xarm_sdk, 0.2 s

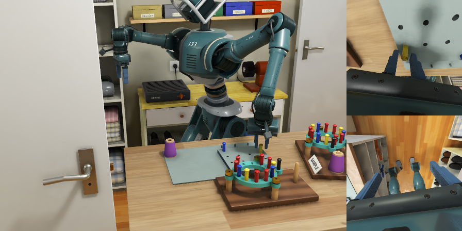R 437 -73 240, 0 0 -100, 0 -100 0, 110. L 49 524 56, -21 -27 -94, 79 -61 0, 27. Base. Camera 859 1546 673, -36 -86 -36, -92 40 -3
right.set_servo_cartesian([437.2, -72.6, 239.9, -179.9, 0.0, 0.0])
right.set_gripper_position(850)
left.set_servo_cartesian([49.0, 524.2, 56.0, -180.0, 19.9, 52.2])
left.set_gripper_position(207)
base.move(0.0, 0.0, 0.0)

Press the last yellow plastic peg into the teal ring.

right.set_servo_cartesian([437.1, -72.7, 239.9, -179.9, 0.0, 0.0])
left.set_servo_cartesian([49.1, 524.1, 56.0, -179.9, 19.8, 52.2])
